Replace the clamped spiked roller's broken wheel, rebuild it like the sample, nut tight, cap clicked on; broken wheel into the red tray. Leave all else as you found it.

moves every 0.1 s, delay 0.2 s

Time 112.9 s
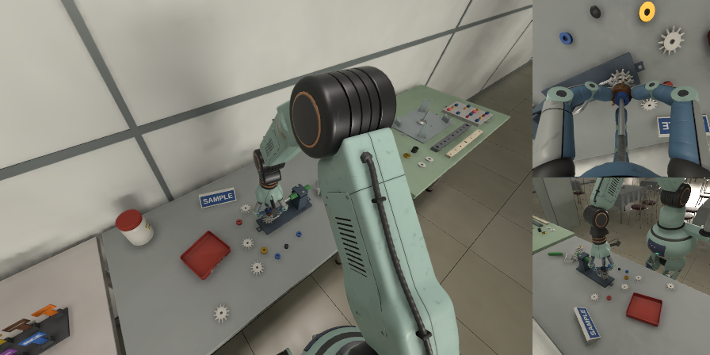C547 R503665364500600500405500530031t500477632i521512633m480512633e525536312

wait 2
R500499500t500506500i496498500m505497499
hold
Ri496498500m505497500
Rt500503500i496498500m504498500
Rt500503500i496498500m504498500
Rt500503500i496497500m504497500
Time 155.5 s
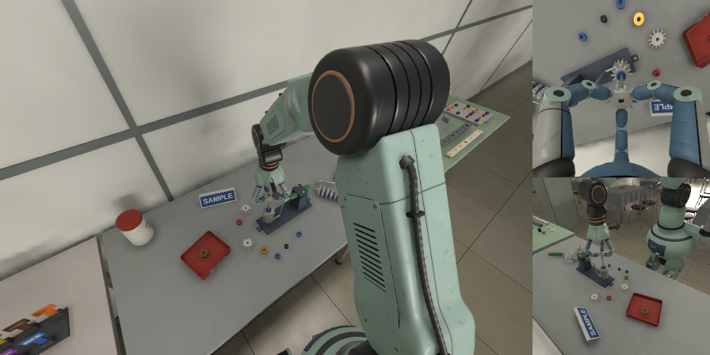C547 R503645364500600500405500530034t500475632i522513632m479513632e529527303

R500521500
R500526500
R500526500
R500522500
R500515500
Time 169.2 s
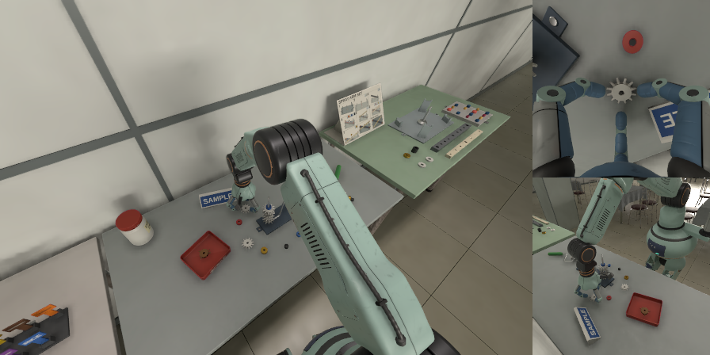C547 R480684382500600500421500562048t500468633i528516633m472516633e511563325

R500509500
R500506500
R501503500
hold
hold
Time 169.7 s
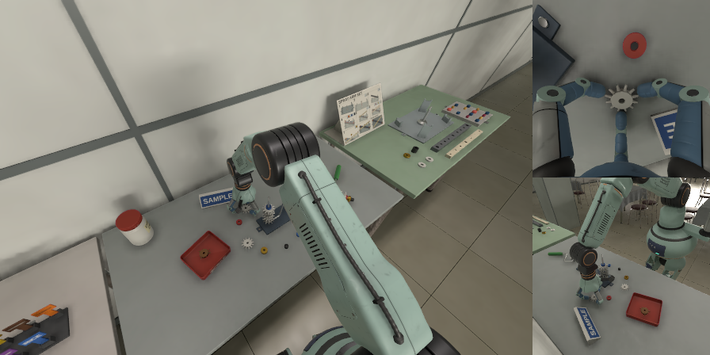C547 R480688381500600500421500562048t500468633i528516633m472516633e510566326

Rt500505500i496498500m504498500
hold
Rm504498500
Rt500507500i495497500m505497500
Ri495497500m505497500
Rt500501499i499499499m501499499
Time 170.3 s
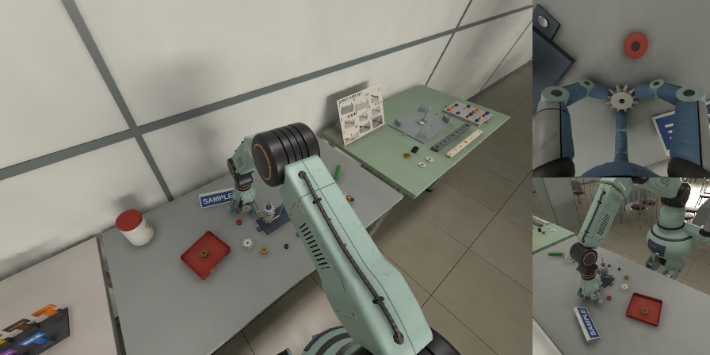C547 R480688381500600500421500562040t500472633i525514633m476514633e510566326

Rt500502498i496498497m504497497
Rt500503497i495497496m505496496
Rm505497497
Ri496497498
Ri496497498m504497498
Rt500504498i495497498m505497498
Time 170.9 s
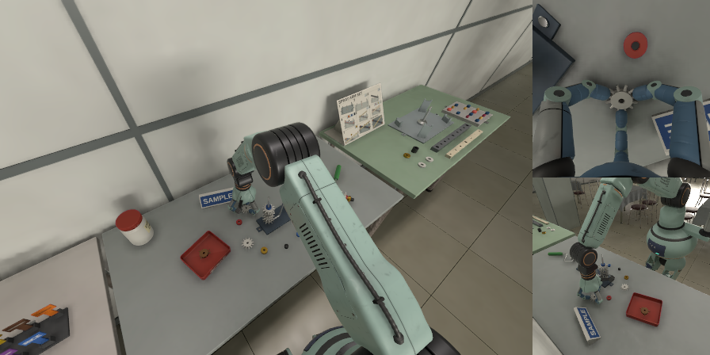C547 R480688381500600500421500562034t500475632i522513632m478513632e510566326

hold
R500500500t500505498i493496497m507496497
R500495500
R500488500
R499478500
R500470500
R500459500
R502452498
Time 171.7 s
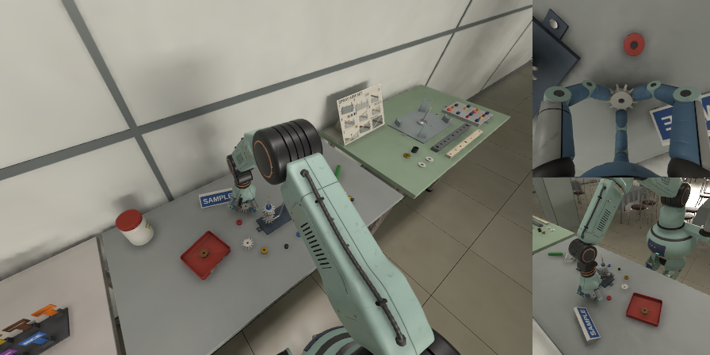C547 R480683381500600500421500562034t500475632i522513632m479513632e511562325

R506447495
R511446492
R518447487
R524454483
R530462478
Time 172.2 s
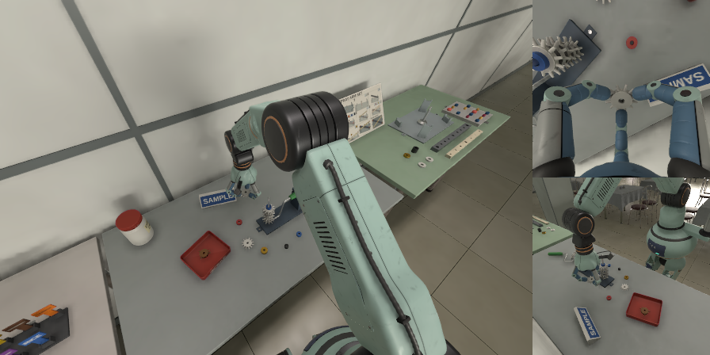C547 R482657379500600500421500562034t500475632i522513632m479513632e516545316

R535472474
R533487475
R528500479
R517508488
R508509495
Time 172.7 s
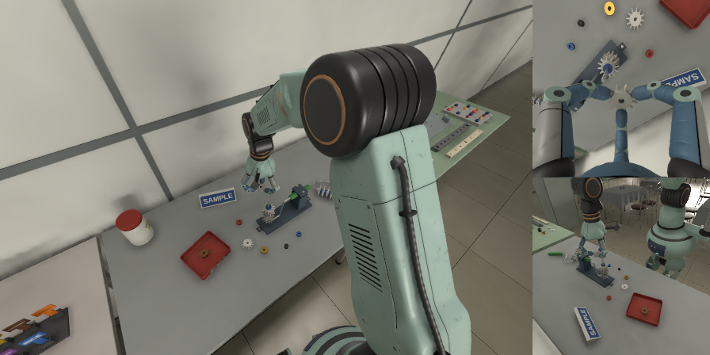C547 R498639367500600501421499562034t500475632i522513632m479513632e527527302

R502507498
hold
R500501500
hold
hold
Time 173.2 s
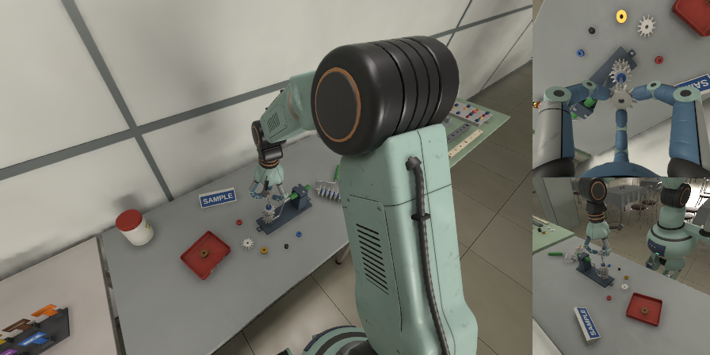C547 R503642364500600500421500562034t500475632i522513632m479513632e529526301

hold
R500502500
R500505501
R500506501
R500506500
R500507499
R500508500
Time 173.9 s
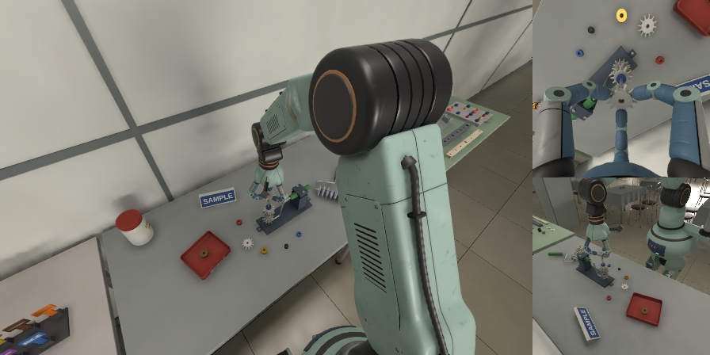C547 R503644364500600500421500562034t500475632i522513632m479513632e529526302

R500510501
R500511500
R500516500
R500520500
R500519500
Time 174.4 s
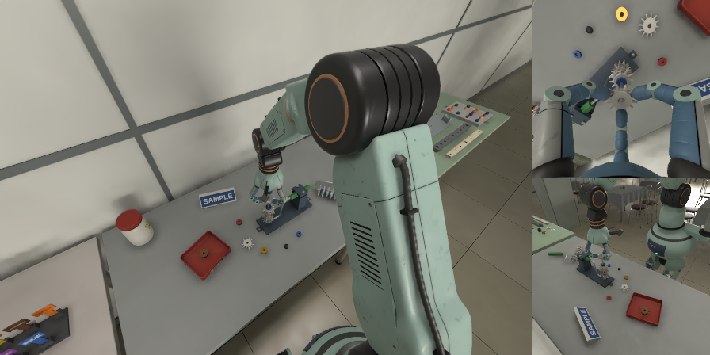C547 R503649364500600500421500562034t500475632i522513632m479513632e528528304

R500515500
R500511500
R500507500t500506498
Rt500503499i496498498m504498498
Rt500496501i502501501m497501501
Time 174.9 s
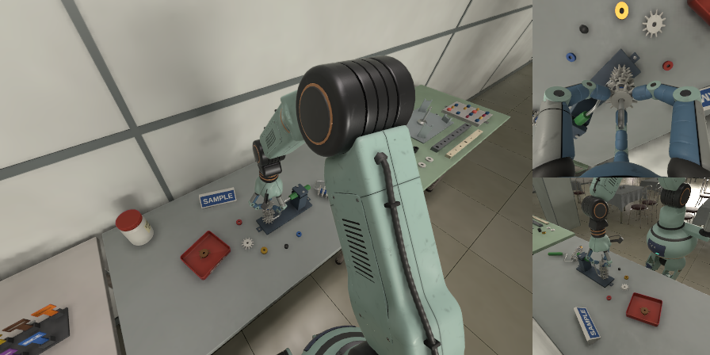C547 R503657364500600500421500562034t500475632i522513632m479513632e526532308

Rt500492502i507504502m493504502
Rt500491502i508504502m492504502
Ri507504502m493504502
Rt500498500i503502501m497502501
Rm499500500
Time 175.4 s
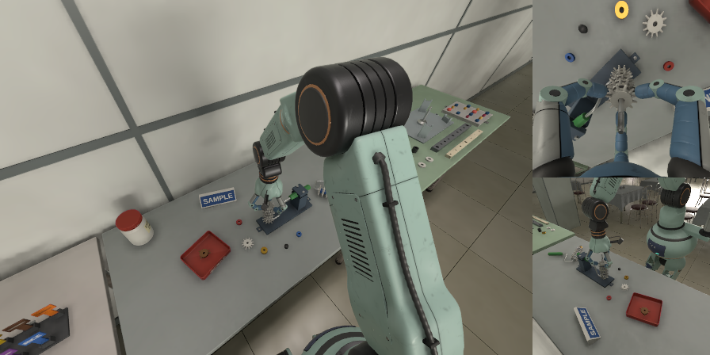C547 R503658364500600500421500562046t500468634i527515634m474515634e526533309

Ri499500500
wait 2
R500496500
R500491500
R500484501
R500477501
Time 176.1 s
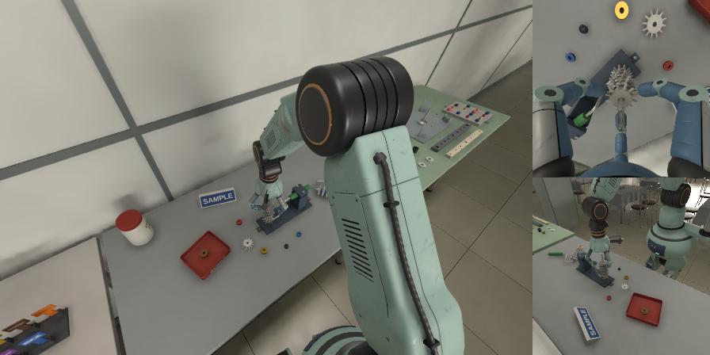C547 R503657364500600500421500562051t500466634i529517634m471516634e526532308

R500470500
R501467499500499500500
R505473497500496500500
R513484495500494500500t500505498i496497498m505498498
R528500489500493500500
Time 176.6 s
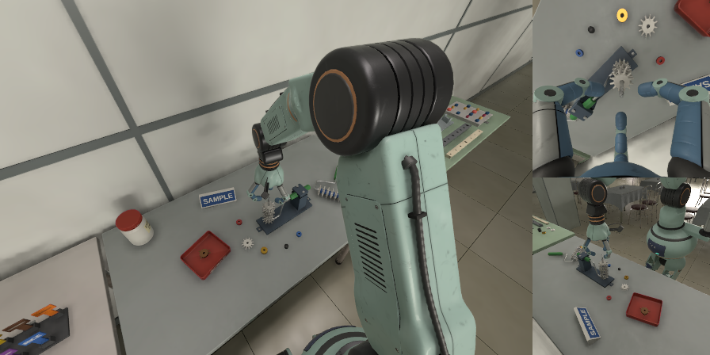C547 R504643364500600500420500561051t500466634i529517634m471516634e529526302

R542514484500491500500t500504499m504498499
R544529482499491500500i495497500m504497500
R541542483499491500500m504497500
R532550487500491500500t500501500
R525555489500491499500t500503499i499500499m501500499
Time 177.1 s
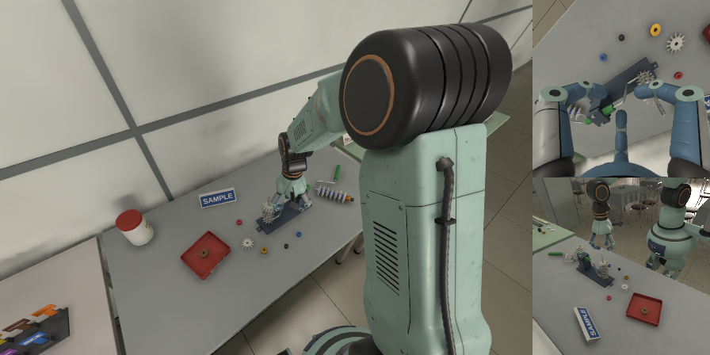C547 R522649357500600500412500548039t500471633i523513633m477513633e535522299

R518553492500492499500t500505499i497498498m503499498
R511548495500492500500t500501500i498499499m501500500
R505539498501494500500t500501500i496498499m504498499
R502528499501496500500t500499501i501500501m499500501
R501516500t500501500i502501501
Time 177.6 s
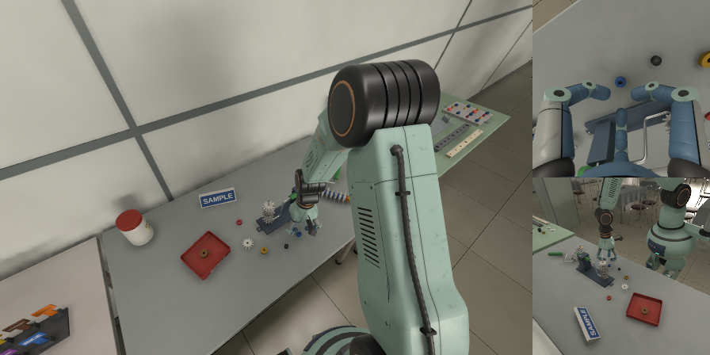C547 R532677352500600499406500533031t500475632i520511632m480512632e538535314

R500507500500499500500
hold
Rt500501500
hold
hold
R500503500
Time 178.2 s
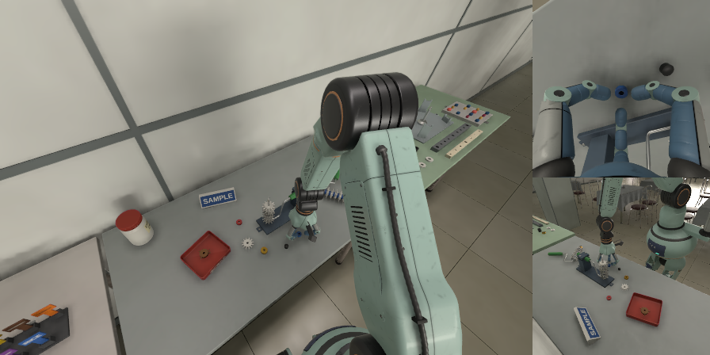C547 R533683352500600500405500530032t500476632i521512632m479512632e537540319

R500506500
R500510500
R500511499
R499509499
R499505500
hold
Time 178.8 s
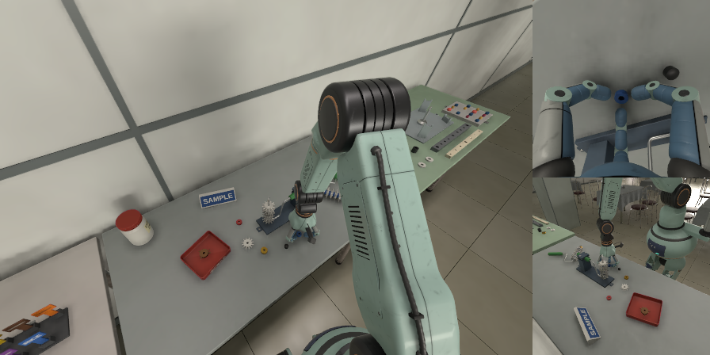C547 R533687352500600500405500530032t500476632i521512632m479512632e537543321

hold
Rt500505500i496498500m504498500
hold
Ri496498500
Rt500503500i496498500m504498500
Rt500503500i496498500
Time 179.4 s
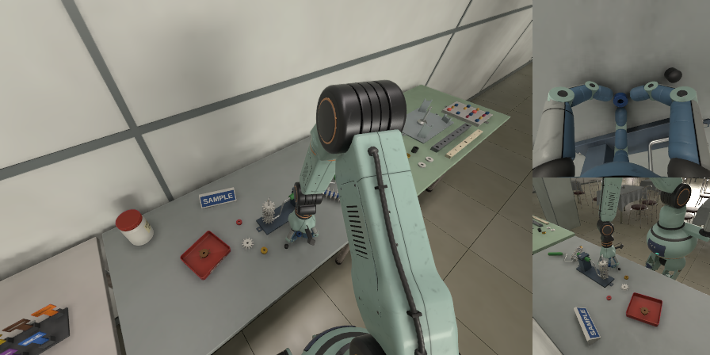C547 R532688352500600500405500530026t500480632i518511632m482510632e536544322

Rt500503500i496498500m504498500
Rt500503500i496498500m504498500
Rt500499500i499500500m501500500
Rt500501499i497498498m503498498
Rt500504497i494496495m506497495
Rt500506497i493496495m507496495
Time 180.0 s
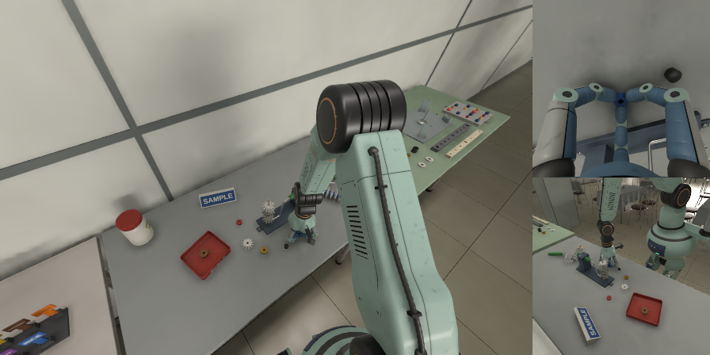C547 R532688352500600500405500530017t500483633i514508633m486508633e536544322

Rt500505497
hold
hold
R500494500
R500487500
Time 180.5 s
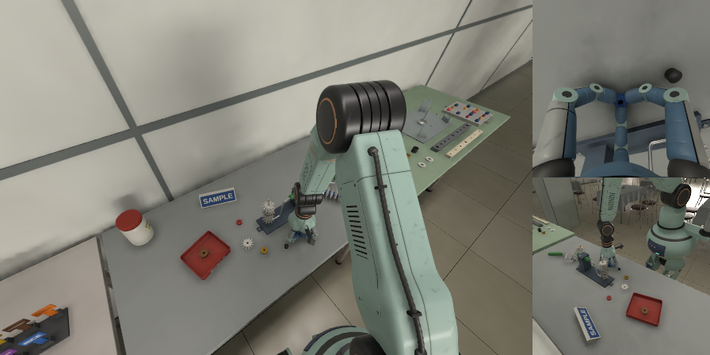C547 R532688352500600500405500530015t500484632i513507631m486508631e536544322

R500479500
R498472501
R494461503
R490454504
R484451506
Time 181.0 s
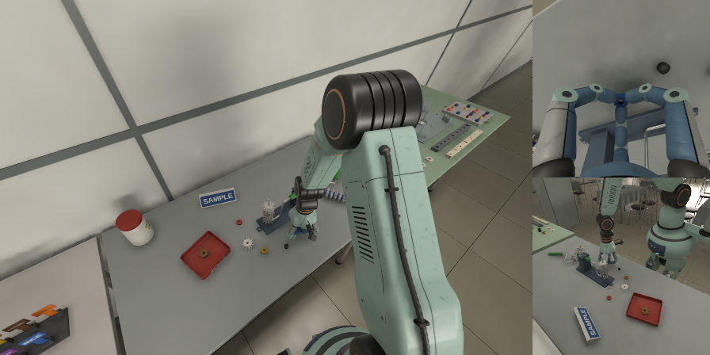C547 R532680352500600500405500530015t500484631i513507631m486508631e537538317

R479452509
R473455512
R468457514
R463463515
R461470516
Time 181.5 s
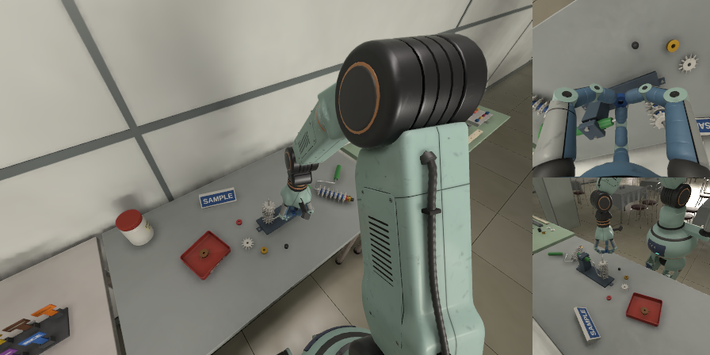C547 R523654356500600500405500530015t500484631i513507631m486508631e536525302

R466482514500500500500
R475495511
R486503506
R494505503
R498504501
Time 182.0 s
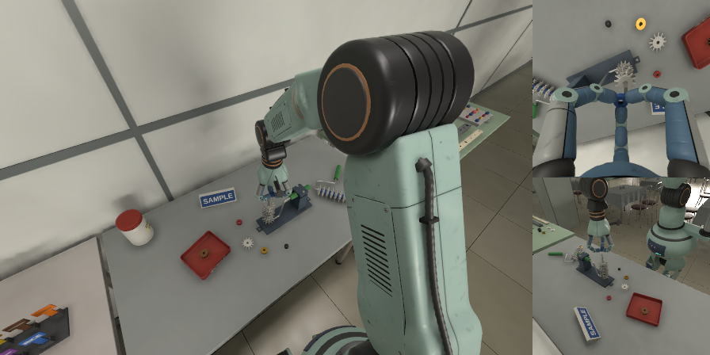C547 R505641363500600500405500530015t500484631i513507631m486508631e530525300

hold
R500501500
hold
hold
hold
R500502500
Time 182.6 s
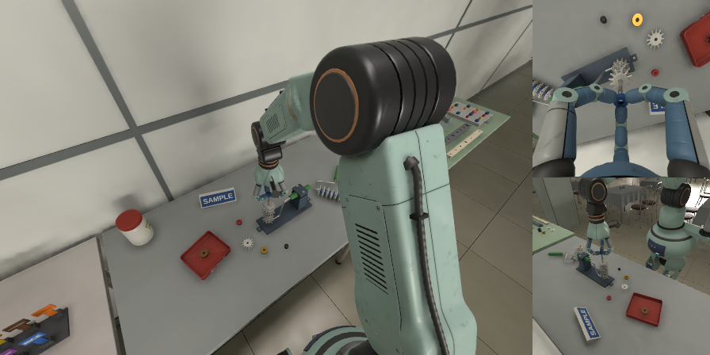C547 R503643364500600500405500530015t500484631i513507631m486508631e529526301

R501505500
R501506500
R500506500
R500507500
R500508500
R500511500
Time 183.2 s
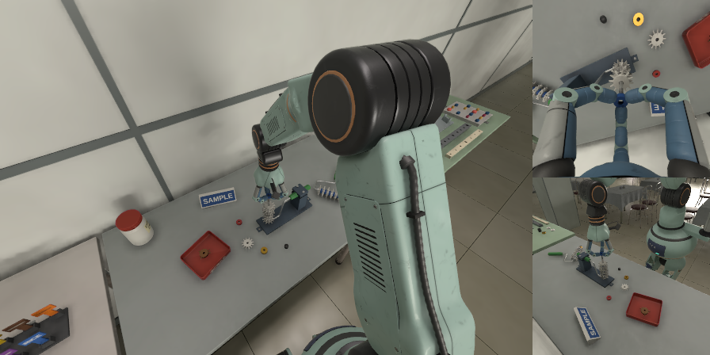C547 R503645364500600500405500530015t500484631i513507631m486508631e529527302

R500515500t500503498i495499497m505496497
R500518500t500502499i496500499m504497498
R500519500
R500515500
R500508500t500502499i497499498m503498498
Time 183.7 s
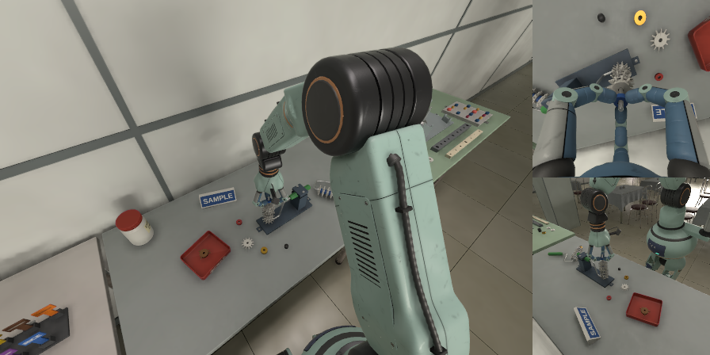C547 R503652364500600500405500530015t500484631i513508631m486507631e527529305

R500504500t500501499i499499499m501499499
Rt500499500i501500500m499500500
Rt500497500i503502500m497501500
Rt500495500i504503500m496502500
Rt500493500i506504500m494504500
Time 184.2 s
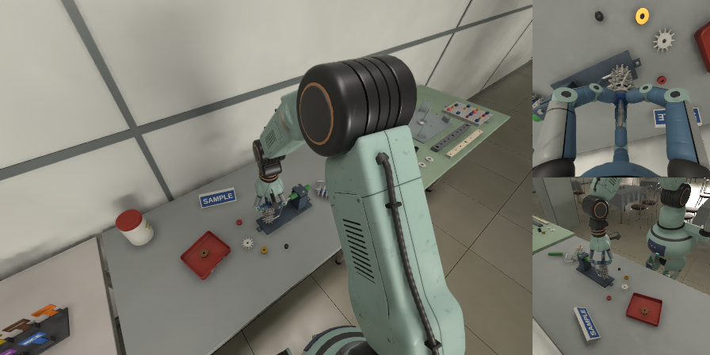C547 R503657364500600500405500530017t500483632i514508632m485508632e527532308

Rm496503500
Rt500498501
hold
Rm500501501
hold
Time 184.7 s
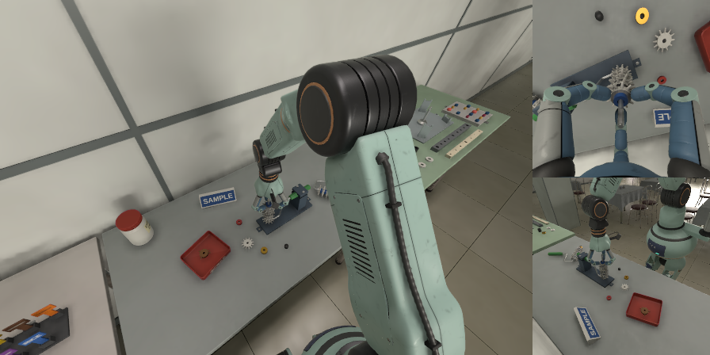C547 R503656364500600500405500530031t500476633i520512632m479511632e527532308

hold
R500497500
R500492500
R500486500
R500480500
R500473500
R499471499t500494500i505502501m495503500
